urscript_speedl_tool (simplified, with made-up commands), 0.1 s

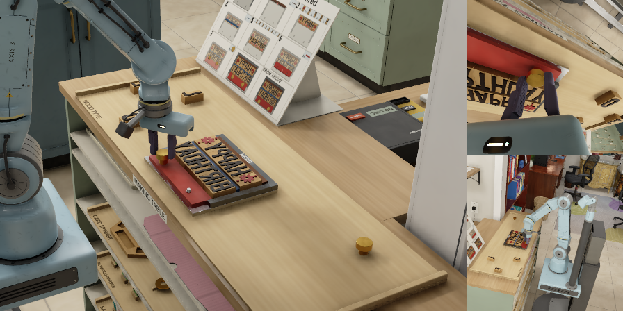R -138 804 1387, 1 100 1, -92 0 39, 28. Camera 860, 1 51 86, 100 -3 0

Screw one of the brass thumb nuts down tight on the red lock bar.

speedl(in_tool([-0.023, -0.005, 0.001, 0.03, 0.00, 1.71]), a=5)
rq_move(254)
